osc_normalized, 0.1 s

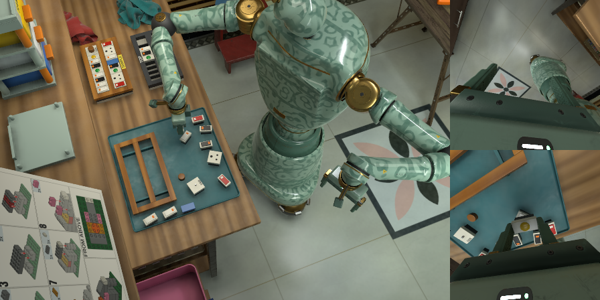R 467 -229 871, 1 0 -100, -61 -79 0, 48. L 330 379 987, 0 0 -100, 0 -100 0, 110. Base. Camera 929 443 2214, -34 -32 -89, -70 72 1

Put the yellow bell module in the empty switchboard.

[-0.064, -0.158, 0.000, -0.001, 0.002, 0.155, 0.33, 0.000, 0.000, 0.000, 0.000, 0.000, 0.000, -1.00, 0.000, 0.000, 0.000]
